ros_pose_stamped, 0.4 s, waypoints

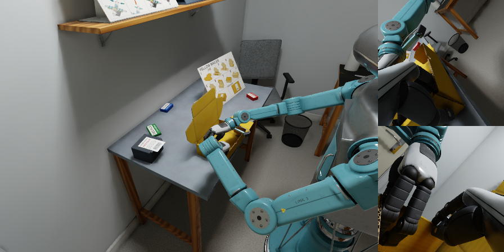R 610 100 76, 31 55 -78, 39 68 63, 0, tips 16 45 123, 23 62 128, 4 47 125. L 530 116 39, 13 -12 -98, 1 99 -12, 20, tips 15 -29 124, 21 -65 125, 4 -64 125. Base. Camera 260 734 734, 47 -65 -60, -83 -55 -5
right_pose: {position: {x: 0.6098, y: 0.1000, z: 0.0756}, orientation: {x: 0.242, y: 0.912, z: 0.322, w: 0.083}}
right_gripper: {position: 0.0000}
right_thumb: {thumb_x: 0.0163, thumb_y: 0.0451, thumb_z: 0.1228}
right_index: {index_x: 0.0231, index_y: 0.0624, index_z: 0.1278}
right_middle: {middle_x: 0.0037, middle_y: 0.0471, middle_z: 0.1246}
left_pose: {position: {x: 0.5304, y: 0.1160, z: 0.0387}, orientation: {x: 0.004, y: 0.996, z: -0.060, w: 0.066}}
left_gripper: {position: 0.0197}
left_thumb: {thumb_x: 0.0149, thumb_y: -0.0294, thumb_z: 0.1244}
left_index: {index_x: 0.0212, index_y: -0.0645, index_z: 0.1247}
left_middle: {middle_x: 0.0040, middle_y: -0.0635, middle_z: 0.1253}
base: {forward: 0.0000, left: 0.0000, turn_left: 0.000}

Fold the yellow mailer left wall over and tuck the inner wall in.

right_pose: {position: {x: 0.6101, y: 0.0957, z: 0.0820}, orientation: {x: 0.242, y: 0.917, z: 0.307, w: 0.082}}
right_gripper: {position: 0.0005}
right_thumb: {thumb_x: 0.0152, thumb_y: 0.0419, thumb_z: 0.1239}
right_index: {index_x: 0.0205, index_y: 0.0514, index_z: 0.1250}
right_middle: {middle_x: 0.0037, middle_y: 0.0501, middle_z: 0.1246}
left_pose: {position: {x: 0.5350, y: 0.1157, z: 0.0414}, orientation: {x: 0.003, y: 0.996, z: -0.059, w: 0.067}}
left_gripper: {position: 0.0207}
left_thumb: {thumb_x: 0.0150, thumb_y: -0.0283, thumb_z: 0.1244}
left_index: {index_x: 0.0213, index_y: -0.0641, index_z: 0.1256}
left_middle: {middle_x: 0.0040, middle_y: -0.0650, middle_z: 0.1252}
base: {forward: -0.0001, left: 0.0000, turn_left: 0.000}
